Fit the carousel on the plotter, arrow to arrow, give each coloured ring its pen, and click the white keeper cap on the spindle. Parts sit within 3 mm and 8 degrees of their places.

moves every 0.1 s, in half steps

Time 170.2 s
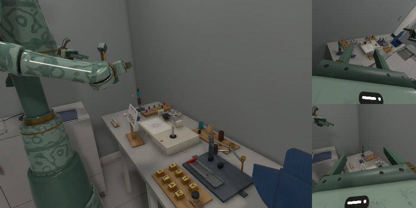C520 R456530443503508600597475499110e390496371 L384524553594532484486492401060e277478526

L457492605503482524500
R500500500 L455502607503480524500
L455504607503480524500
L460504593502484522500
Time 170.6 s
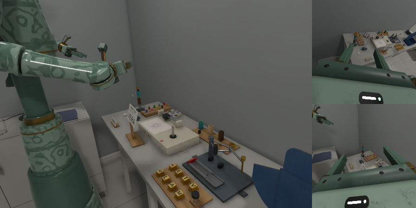C520 R456530444503508600597474499110e390496371 L375524576588548497501492400060e275467536

L470502572502488518500
L481502544501492510500
L492502517500496504500
hold
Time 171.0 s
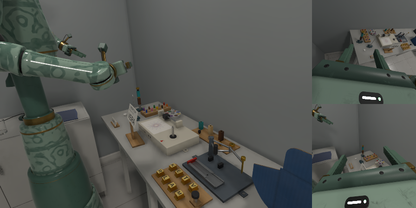C520 R456530444503508600597475499110e390496371 L371525584585553502506493400060e275462541

hold
hold
hold
B500500499
B502499494
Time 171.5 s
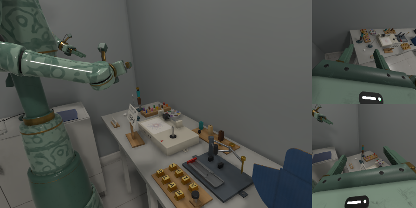C520 R456530444504508600597475499110e390496371 L371525584585553502506493400060e275462541

B504497484
B507495473
B510492462
B513490452
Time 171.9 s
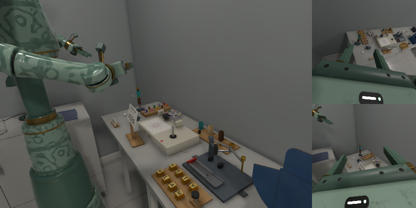C520 R459530436511508599596474491110e388496369 L385525582585553495499493400060e286462547

B514489443
B516487436
B518486430
B519485425
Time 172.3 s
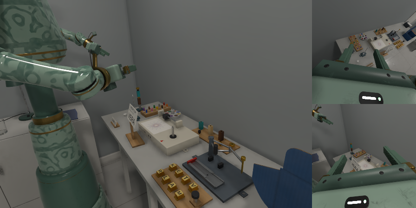C520 R465530418529508595593474474110e383496364 L419525575582553480481493402060e315462558

B520484421
B520483420
B520483420
B520484421
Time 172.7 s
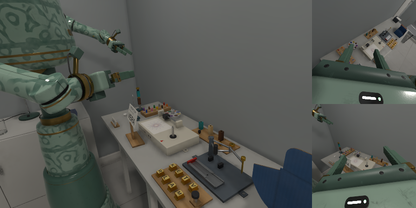C520 R467530392551508586584475453110e374496360 L459525556575553461458493410060e354462565

B519485424
L498498500 B518485428
B517486434
B515488441
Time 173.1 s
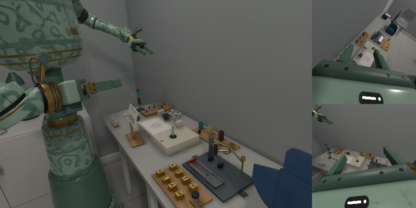C520 R464530369568508573572475436110e366496358 L491525531565553446440493421060e391462562

B513490450
B510492460
B508494470
B505497480
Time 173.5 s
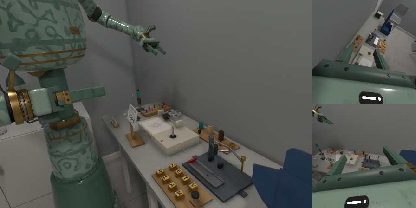C520 R459530356577508564564475427110e361496357 L507525513558553438430493429060e411462557

hold
hold
hold
hold
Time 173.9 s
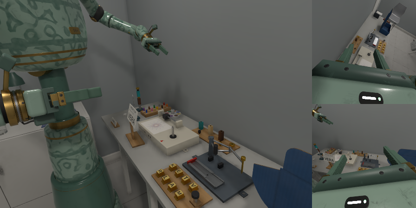C520 R459530356577508563562474426110e361496358 L508525512557553437429493430060e413462556

hold
hold
hold
hold
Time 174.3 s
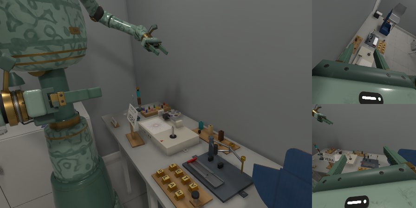C520 R459530355577508563562475426110e361496358 L508525512557553437429493430060e413462556

hold
R500502500 L500500500
R500508500e495504488 L500508500e500508500
R500516500e489510477 L500518500e500518500
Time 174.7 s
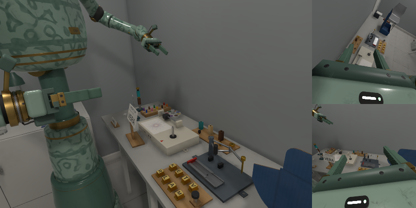C520 R459531356577508563562474426110e360497357 L508525512557553437429493430060e413463556

R500526498e487518475 L500526498e500526500
R498534498e490528479 L500532498e500534500
R498544500e492534481 L500542500e500542500
R500550500e496538482 L500550502e500550496
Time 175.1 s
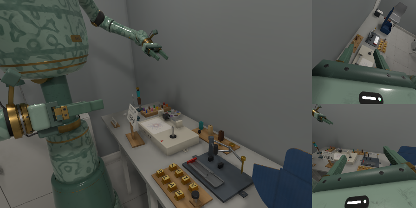C520 R458538355577507563562474426110e358502352 L508533512557553437429493430060e413470556

R500552500e500538484 L500552500e500550496
R500546500e499538488 L500546500e500546498
R500542500e497538490 L500542500e500542500
R500540500e497538490 L498542500e500540500
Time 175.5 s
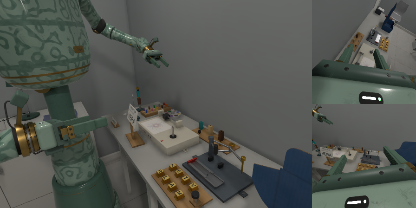C520 R459548356577507563562474426110e358510349 L508543512557553437429493430060e413480556

R500542500e497538492 L498542500e500542500
R500544500e499540492 L500544500e500544500
R500542500e497540492 L500540500e500542500
R500542500e497540492 L500542500e500542500
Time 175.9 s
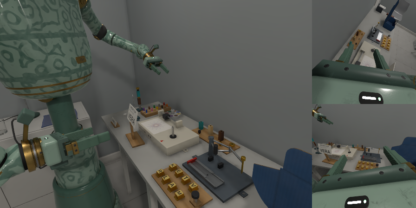C520 R459558356577507563562474426110e358519348 L508552512557553437429493430060e413490556

R498542500e499540494 L500544500e500542500
R498542500e497538494 L500542500e500542500
R500542500e499538494 L500540500e500542500
R500540500e499538494 L500540500e500540500
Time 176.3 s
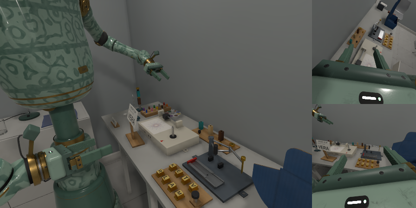C520 R459567356577507563562474426110e358527346 L508562512557553437429493430060e413499555

R500538498e497538494 L500538500e500538502
R500540498e497538494 L500538500e500540502
R500544500e499540494 L500542500e500542500
R500544500e499540494 L500544498e500544500
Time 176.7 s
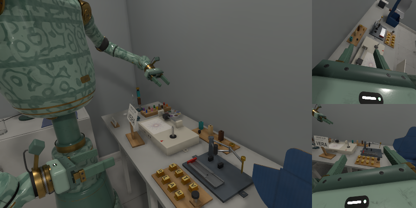C520 R459576355577507563562474426110e357536345 L508570512557553437429493430060e414507556

R500542500e497540494 L500542500e500542500
R500542500e497540494 L500542500e500542500
R500542500e497540494 L498542500e500542500
R498542500e499540494 L500544500e500542500
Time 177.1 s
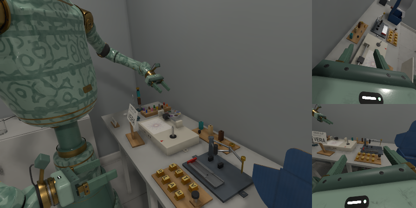C520 R459585356577507563562474426110e357544344 L508580512557553437429493430060e414517556

R498540500e497538492 L500540500e500540500
R500534500e495534490 L500532500e500534504
R500524500e495526490 L500522500e498526504
R500512500e495514492 L500512500e498516502
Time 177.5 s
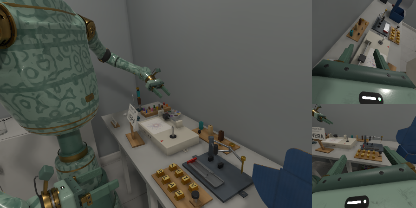C520 R459592356577507563562474426110e356552342 L508587512557553437429493430060e414524556

hold
hold
hold
hold
hold
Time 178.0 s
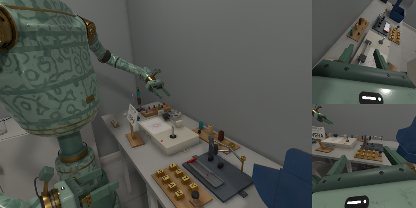C520 R459592356577507563562474426110e356552341 L508587512557553437429493430060e413525556

L506510519504496504500
L514520541511490509500
L525532566518486514500
L531542585522482518500
